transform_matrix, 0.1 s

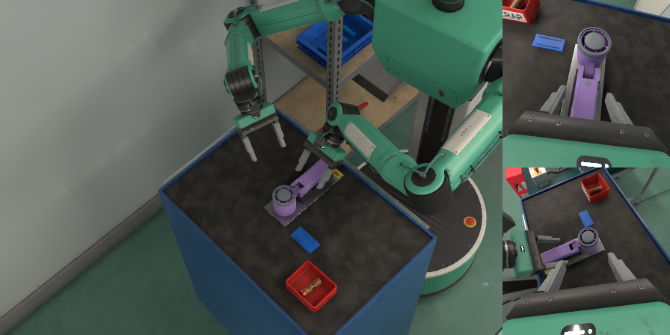R 536 -229 1135, 24 58 -78, 93 -38 0, 80. L 477 -128 1018, 63 -8 -78, -14 -99 0, 75. Camera 1341 544 2788, -37 -39 -84, -63 77 -8
right matrix: 0.295 0.925 0.239 0.536 0.725 -0.379 0.575 -0.229 0.623 0.003 -0.782 1.135; gripper: 0.080
left matrix: 0.768 -0.135 0.626 0.477 -0.106 -0.991 -0.084 -0.128 0.632 -0.002 -0.775 1.018; gripper: 0.075

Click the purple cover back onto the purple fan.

right matrix: 0.295 0.925 0.238 0.536 0.725 -0.379 0.576 -0.229 0.623 0.003 -0.782 1.134
left matrix: 0.769 -0.135 0.625 0.477 -0.106 -0.991 -0.084 -0.128 0.631 -0.002 -0.776 1.031
